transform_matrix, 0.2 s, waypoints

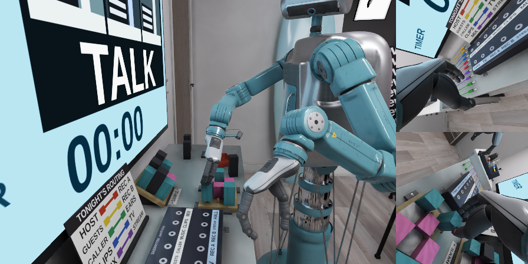R 417 218 108, 29 1 -96, -3 100 0, 36, tips 13 21 124, 21 72 126, 4 72 125. L 266 541 165, -14 32 -94, -92 -40 0, 58, tips 15 -10 124, 21 -83 125, 4 -84 125. Base. Camera 344 987 482, 13 -95 -27, -99 -13 -1
right matrix: -0.955 -0.027 0.295 0.417 -0.026 1.000 0.007 0.218 -0.295 -0.001 -0.956 0.108; gripper: 0.036; thumb: 0.013 0.021 0.124; index: 0.021 0.072 0.126; middle: 0.004 0.072 0.125
left matrix: 0.374 -0.917 -0.141 0.266 -0.861 -0.399 0.316 0.541 -0.346 0.003 -0.938 0.165; gripper: 0.058; thumb: 0.015 -0.010 0.124; index: 0.021 -0.083 0.125; middle: 0.004 -0.084 0.125
base: 0.000 0.000 0.000

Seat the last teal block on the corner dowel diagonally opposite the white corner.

right matrix: -0.969 -0.022 0.244 0.418 -0.021 1.000 0.005 0.219 -0.244 0.000 -0.970 0.122; gripper: 0.039; thumb: 0.014 0.019 0.124; index: 0.021 0.073 0.126; middle: 0.004 0.074 0.125
left matrix: 0.374 -0.917 -0.141 0.266 -0.861 -0.399 0.315 0.541 -0.345 0.003 -0.938 0.165; index: 0.021 -0.084 0.126
